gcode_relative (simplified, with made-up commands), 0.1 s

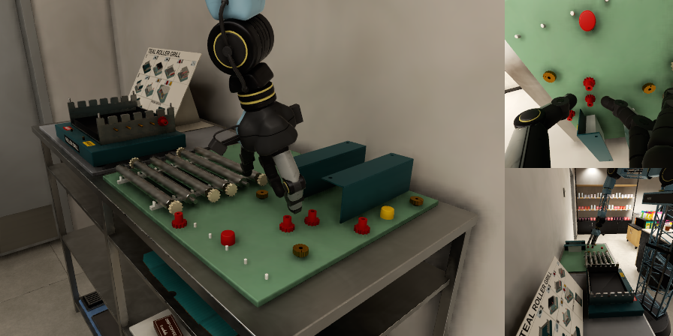R 364 -578 87, 22 -19 -96, 65 76 0, 43, tips 0 -34 176, 30 125 157, 0 32 178, -30 124 157. Base. Camera -227 -853 384, 81 47 -36, 50 -86 0

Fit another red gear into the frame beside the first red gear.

G91 G1 X0.0 Y-0.1 Z-0.6 A0.0 B0.0 C0.0 S42.6
